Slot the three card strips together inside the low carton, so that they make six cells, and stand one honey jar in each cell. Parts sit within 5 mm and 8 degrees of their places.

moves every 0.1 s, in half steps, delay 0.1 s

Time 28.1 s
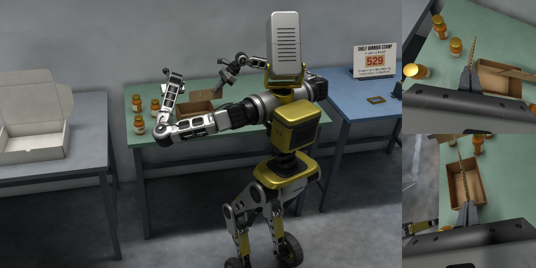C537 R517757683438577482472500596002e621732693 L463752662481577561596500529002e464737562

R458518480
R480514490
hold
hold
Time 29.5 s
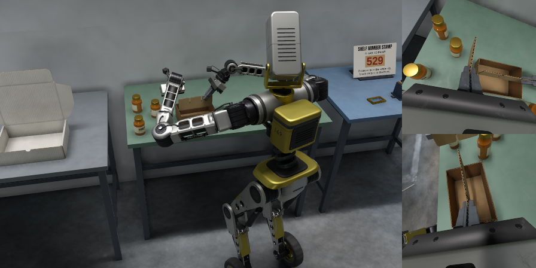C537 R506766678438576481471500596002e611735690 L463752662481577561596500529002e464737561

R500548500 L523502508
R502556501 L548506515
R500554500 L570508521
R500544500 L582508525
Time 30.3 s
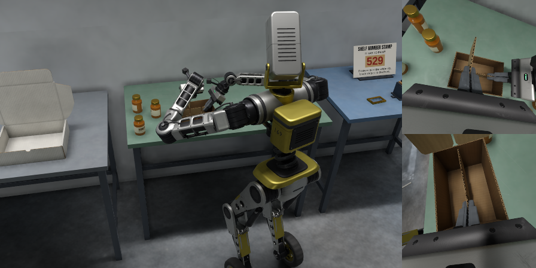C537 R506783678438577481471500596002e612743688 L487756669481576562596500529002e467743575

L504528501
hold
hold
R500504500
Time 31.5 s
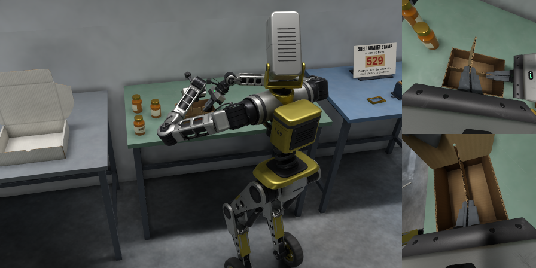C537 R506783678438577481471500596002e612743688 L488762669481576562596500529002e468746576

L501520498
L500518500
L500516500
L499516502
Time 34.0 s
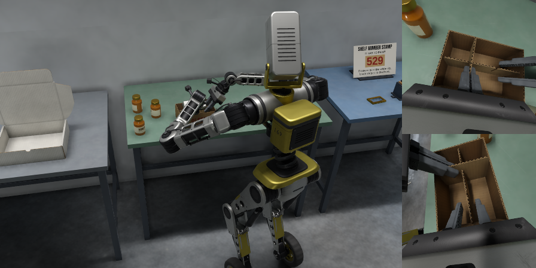C537 R506781679438577481471500596030e613742688 L488780669481577561596500529002e471753570

R543430514 L500512500
R564450523498502499500
R585476534
R598494540500502500500
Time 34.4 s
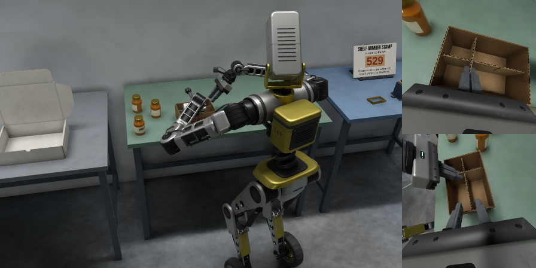C537 R516767682438577482471500596030e622736692 L488783669481576562596500529002e471754569

R602500541500502500500 L500502500498500499528
R602502541
R602502538498502499500
R602502538 L500500500
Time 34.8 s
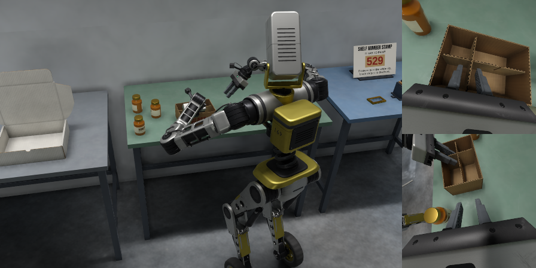C537 R538766691438576483473499596030e643736692 L488783669482577562596499529030e471754569

R602502541500502500500
R602502541500502500500
R602502541499504497500 L500494500
R602502541 L500472500
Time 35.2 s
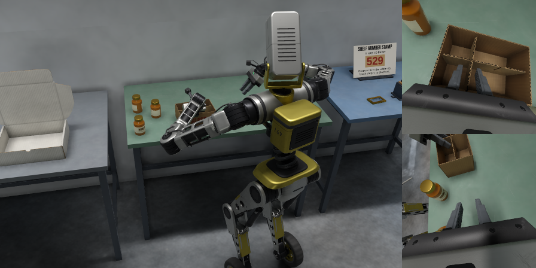C537 R560766700437576484475500597030e663734687 L488783669482577561596499529030e471754569

R602500541500502500500 L500448500
R602500541500502500500 L500430500
R602502541500502500500 L500422500
R601502539500502500500 L502430501
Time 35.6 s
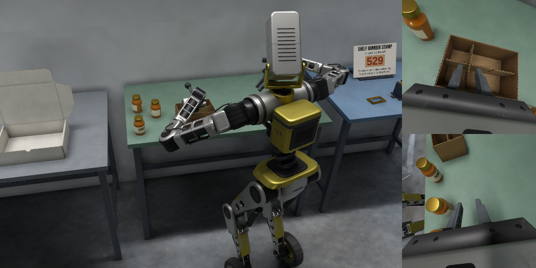C537 R582766709437577485477500597030e678729678 L488773669481577562596500529030e470751572

R602502541500504500500 L500446500
R601502539 L500470500
R595500538499502497500
R577500531
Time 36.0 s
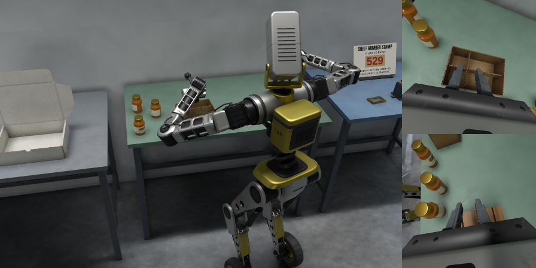C537 R604767718437576487479500598030e687724671 L488762669482577561596500529030e468747575

R557500523500502500500
R531502511
R511502505
hold
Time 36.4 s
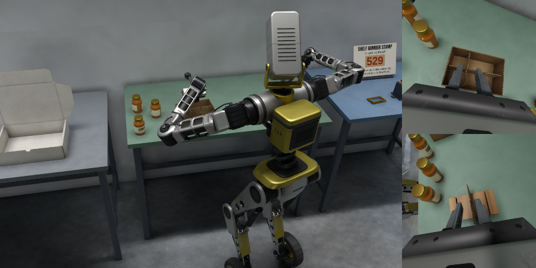C537 R617767723437576487480500598030e690722668 L488762669482577561596500529030e468747575

hold
hold
hold
hold
R501526498
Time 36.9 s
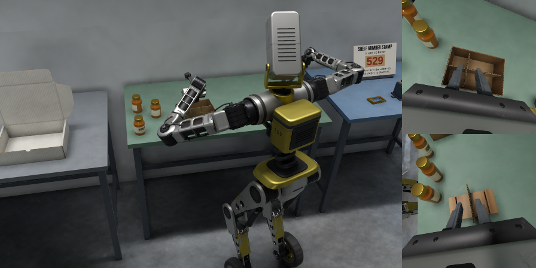C537 R617767723437577487480500598030e689722668 L488762669482577561596500529030e468747575

R501550498500502500500
R501560498
R501552498500502500500
R501542498
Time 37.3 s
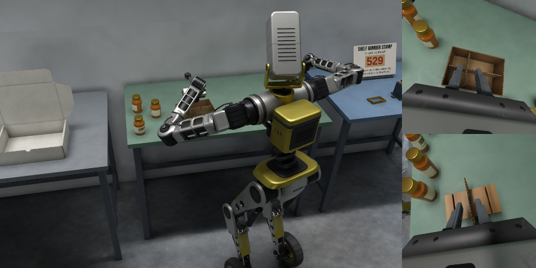C537 R617777723437577488481500598030e689724668 L488762669482577561596500529030e468747575

R500532500
R500518500
hold
hold
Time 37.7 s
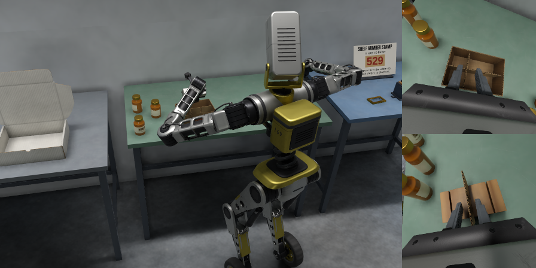C537 R617782723437577488481500598030e689725669 L488762669482577561596500529030e468747575

R500500500500500500470
hold
hold
hold
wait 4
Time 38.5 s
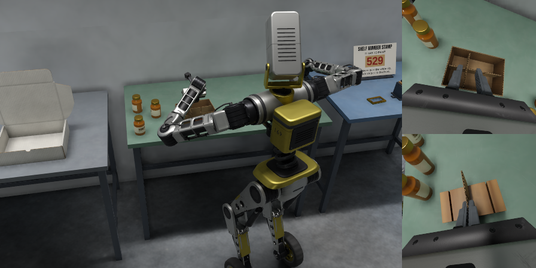C537 R617782723437577488482500598002e689725669 L488762669482577561596500529030e468747575

hold
hold
R498470499 L508496503502500494500
R495440497497502501500 L516490508507498486500e499498502
R480432494488508504500 L522488510509496479500
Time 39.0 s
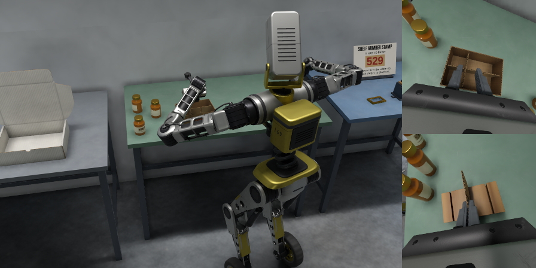C537 R617778723437576488482500598002e689725668 L489761670484577562595496529030e468747576

R460444488477514509500e495494508 L524486511509496475500
R447458487472518513500 L527486513510496473500
R445468486471520512500 L530484512510494473500
R444476483468520513500 L530482512511494472500
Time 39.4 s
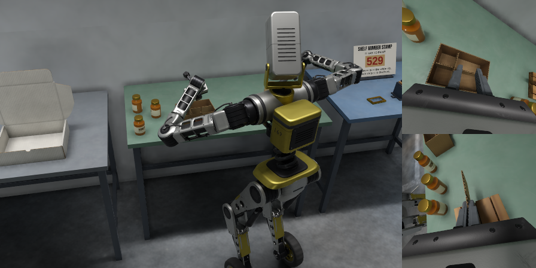C537 R608767720431570483492516598002e688723670 L495758672495574568592477532030e469748576

R443476484470520514500 L529482514511494472500
R443476484470520514500 L529484514511496472500
R446474484471520512500 L530484512511496472500
R445474486471520512500 L528482511511494472500
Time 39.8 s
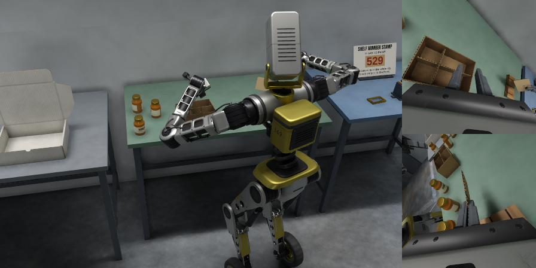C537 R596762716422559479504538592002e686726672 L501754675508567574583455532030e470751576

R445474486470520514500 L530480512510494473500
R445476486470520514500 L529482514510496473500
R447474487470520514500 L527482513511496472500
R444474487470520514500 L527482513511494472500
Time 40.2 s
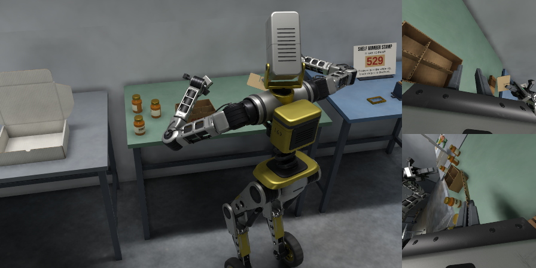C537 R585756713414546479512559580002e684727674 L507750678518558579571436531030e473755577

R444474487471520512500 L527480513511494472500
R446474488471520512500 L527482513511496472500
R447474487470520514500 L526482512511496472500
R447474487470520514500 L527480513511494472500
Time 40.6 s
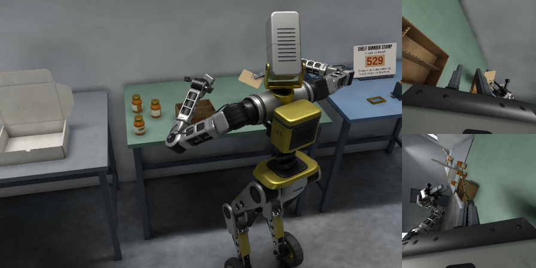C537 R572750710407534483517577562002e681729675 L513746681526547585554421527030e476760578

R447476489471520512500 L527480513510494473500
R447474489471520512500 L526480512510494473500
R447474489470522514500e484500513 L526482512511496472500
R446474488470522514500 L526480512513496473500
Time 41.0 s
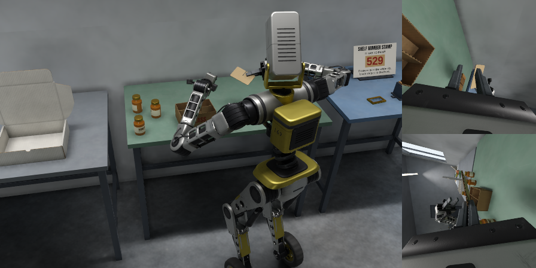C537 R561745708403522491517590540002e678731677 L519742683530534589535409522030e481765580

R447474489470520514500 L526480512511494472500
R447476489471520512500 L526480512511494472500
R449476491471520512500 L526480512510494473500
R450476489471520512500 L524482511509496475500
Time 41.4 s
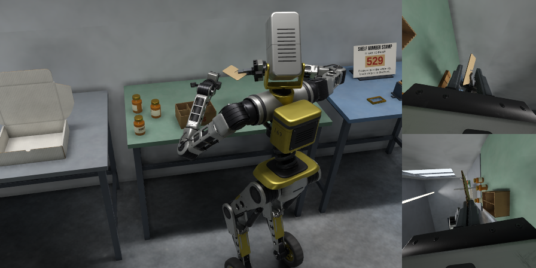C537 R549740705401512502513598516002e674731681 L524738686533519593515402515030e488772582

R453478491472518513500 L521484509510496478500
R461480494477514509500 L516488508508496481500e528518504
R470486495481512507500 L513488506505496484500
R485492497 L507494504504498491500
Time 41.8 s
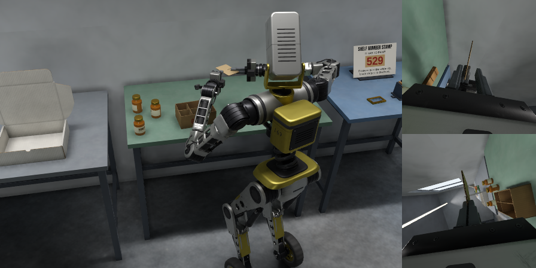C537 R540735703401506512506600496002e667725686 L529734688532508594499400509030e496777584

L503498502
R500500500500500500500
hold
hold
hold
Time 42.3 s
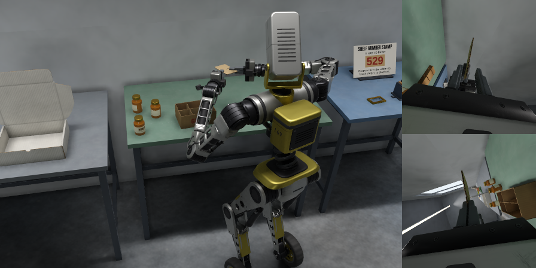C537 R539735703401506514505600493002e665723688 L529734689531506595496400508030e498779584

hold
L509502520
L520506539
L522506543
L518504535
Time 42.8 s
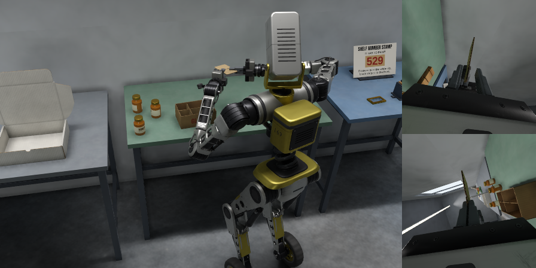C537 R539735703401506514505600493002e665723688 L532735694532506595496400508030e500779588

L510502528
L507502522
L504502512
hold
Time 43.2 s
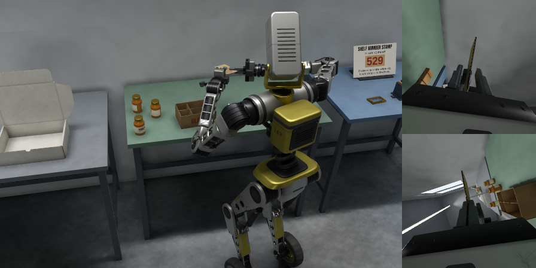C537 R539735703401506514505600493002e665723688 L534735700532506595496400508030e503778593

hold
L500498500500500500470
hold
L500500500
hold
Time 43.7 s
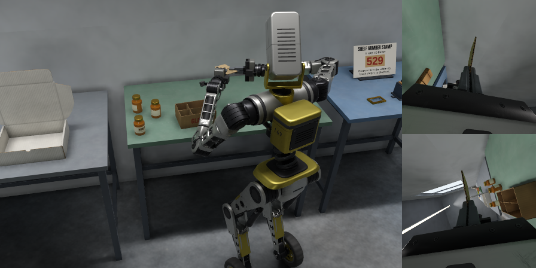C537 R539735703401505514504600493002e665723688 L534735700531506595496400508002e504778594

hold
hold
R500500500500500500528
hold
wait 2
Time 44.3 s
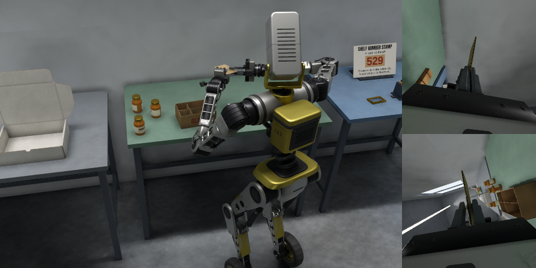C537 R539735703401505514504600493030e665723688 L534735700531506595496400508002e504778594

R514498497
R542498494
R558500488507496497534
R555504481515490491500
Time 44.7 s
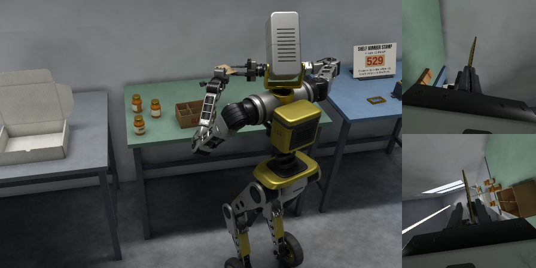C537 R543734702401506514504600493030e669723686 L534735700532506595496400508002e503778594

R539508477523486486500 L497502498498502503500
R523510479527484484500 L491506492495502511500
R513512480528482483500 L484510487493504522500
R508514481528482483500 L482514484489506528500e449470493
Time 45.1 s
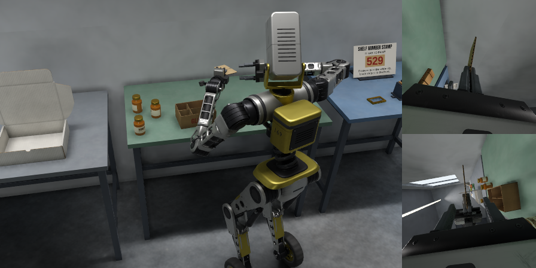C537 R552736698401512507513599509064e677722680 L533736699532509594500400509002e501777593

R506514483528482483500 L479516481486506532500e445464493
R504514483528482483500 L479516481487506535500
R504514483525482483500 L477516480487506535500
R504514483525482483500 L477516480486506532500
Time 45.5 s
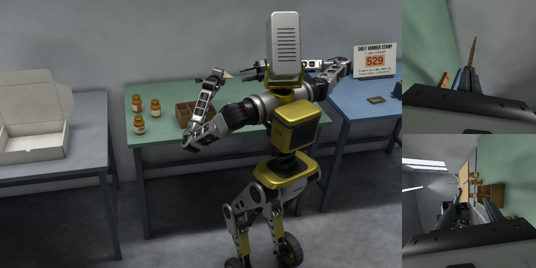C537 R553739694403525498523592532064e677719680 L529739695532524592523404517002e491770592

R504514483528482483500 L477516480486506532500
R504514483528484483500 L477516480487508535500
R504514483527484484500 L475516479487508535500
R504514483527482484500 L475514479486506532500
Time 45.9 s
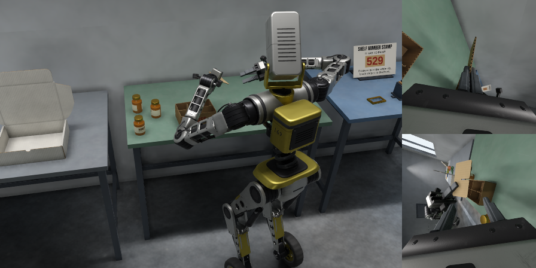C537 R554742691408538492528580553064e676716681 L524742691528541587547415525002e483763591

R504512483528482483500 L477516480486506532500
R505512484528482483500 L475516479487506535500
R504514486527482484500 L473514480487506535500
R504516486527482484500 L474514481488506533500
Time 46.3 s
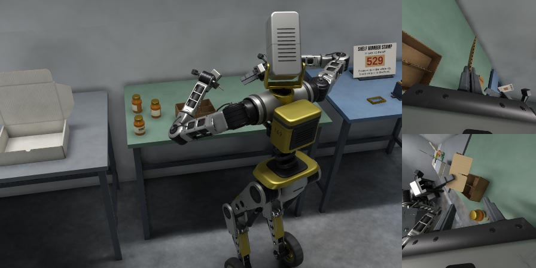C537 R555745687414551490528563572064e674713682 L519746686520555581567432530002e478757591

R504514486528484483500 L474514481486506532500
R505512484528484483500 L475512479485506533500
R506512487528482483500 L474512478487506535500
R506514487525482483500 L473514480488506533500
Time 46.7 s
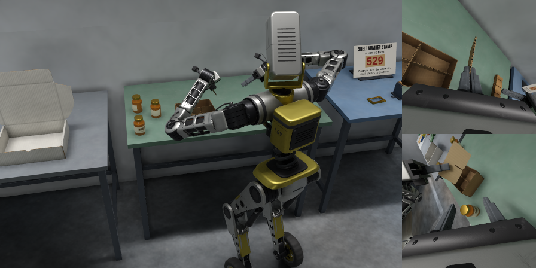C537 R556748684423563491525543587064e671710684 L513749682508567574583454532002e474751591

R504512486525482483500 L473514480486506532500
R504512486528484483500 L473514480485506533500
R506512487528484483500 L473516480487506535500
R506512487527484484500e481478507 L475522479488506533500
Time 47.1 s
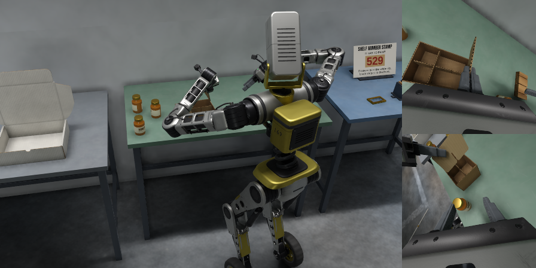C537 R558751681432573496517521596064e667707686 L507752677494574567593480531002e472746591

R504510491523484486500e484478506 L479530484491506525500
R503508492517488489500 L489542491493504514500
R503506495512492493500 L495540497
hold
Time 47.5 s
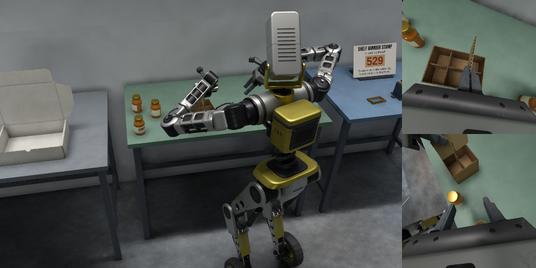C537 R559753679440580502507503600064e663704687 L503758674482577562596499528002e471745589

R500500500501500498500 L500504500
hold
hold
hold
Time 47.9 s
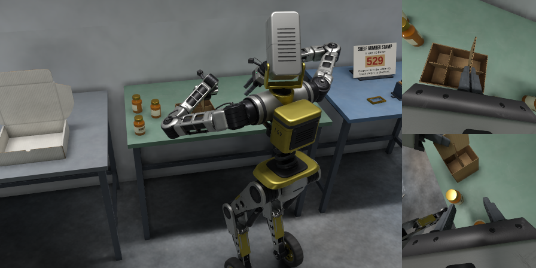C537 R559753679441581503506500600064e662703688 L503761674482577561596500528002e471746588

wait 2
L502508501502498501500
L502518501
L503522499
L500518500
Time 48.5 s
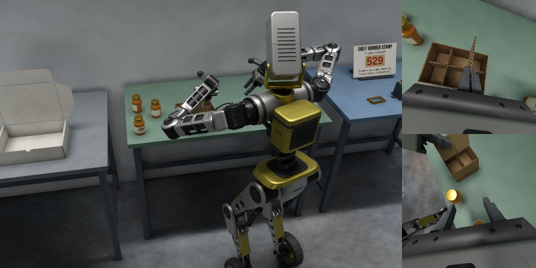C537 R559753679441581503506500600064e662703688 L503763674481576562596500529002e471747588

L500518500
L498516499
L498516499
L500514500
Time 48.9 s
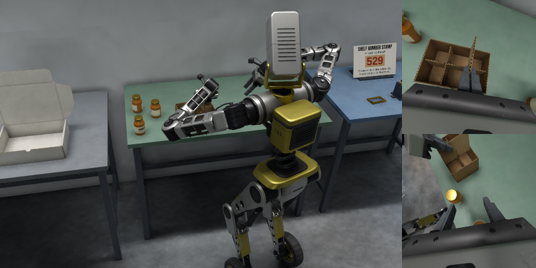C537 R559753679441581503506500600064e662703688 L503767674481576562596500529002e472749586

hold
hold
hold
L500512500
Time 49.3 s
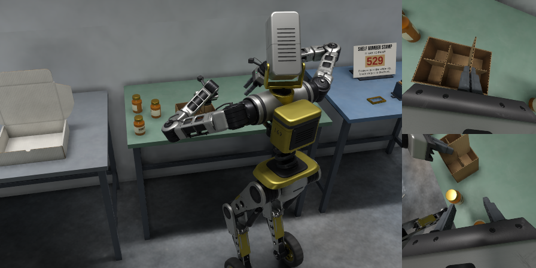C537 R559753679441581503506500600064e662703688 L503768674481576562596500529002e472749586

L500524500
L500528500
L500526500
L500520500
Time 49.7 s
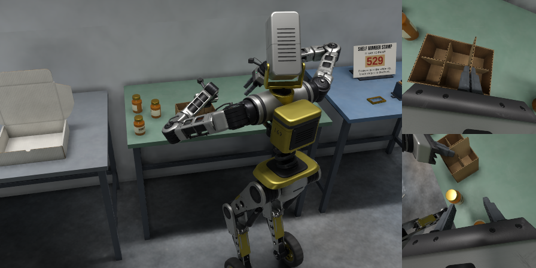C537 R559753679441581503506500600064e662703688 L503772674481576562596500529002e472751584

L500514500
L500512500
L500512500
hold
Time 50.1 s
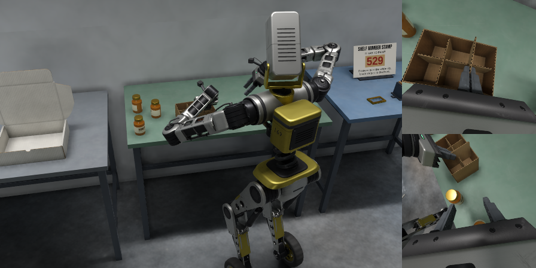C537 R559753679441581503506500600064e662703688 L503776674481576562596500529002e473752583

hold
hold
L500512500
L500524500
